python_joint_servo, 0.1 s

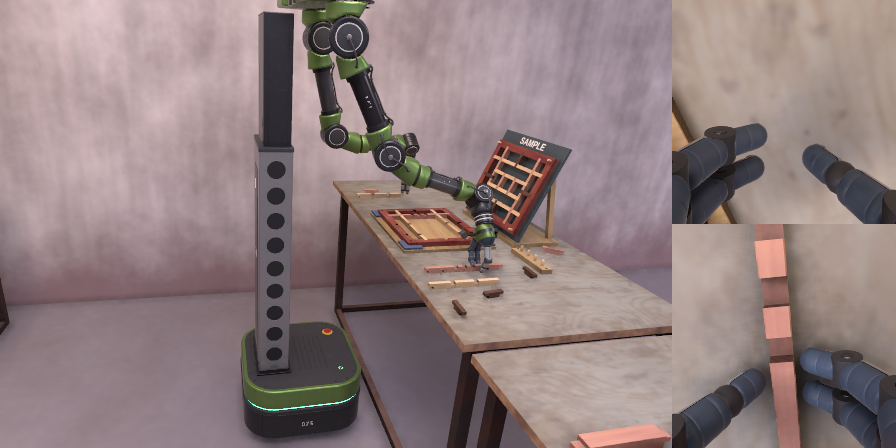R joints 12 18 56 -42 -70 -88, 543 -387 5, 0 0 -100, 0 100 0, 22, tips 0 -20 145, 12 19 146, -12 19 146. L joints 2 6 84 -37 -74 -110, 528 302 73, 0 0 -100, 39 92 0, 23, tips 0 21 145, 12 -19 146, -12 -20 147. Torso joints 774. Base. Camera -296 -1723 677, 23 91 -34, 97 -22 5
right.servo_j([0.204, 0.317, 0.974, -0.734, -1.228, -1.539])
right.gripper.move(0.022)
right.move_thumb(0.000, -0.020, 0.145)
right.move_index(0.012, 0.019, 0.146)
right.move_middle(-0.012, 0.019, 0.146)
left.servo_j([0.037, 0.103, 1.469, -0.651, -1.290, -1.918])
left.gripper.move(0.023)
left.move_thumb(0.000, 0.021, 0.145)
left.move_index(0.012, -0.019, 0.146)
left.move_middle(-0.012, -0.020, 0.147)
torso.move(0.774)
base.move(0.000, 0.000, 0.000)

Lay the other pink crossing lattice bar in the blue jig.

right.servo_j([0.204, 0.319, 0.969, -0.733, -1.225, -1.538])
right.gripper.move(0.015)
right.move_thumb(0.000, -0.016, 0.145)
right.move_index(0.012, 0.015, 0.146)
right.move_middle(-0.012, 0.015, 0.146)
left.servo_j([0.037, 0.104, 1.468, -0.651, -1.291, -1.918])
left.gripper.move(0.024)
left.move_middle(-0.012, -0.019, 0.147)
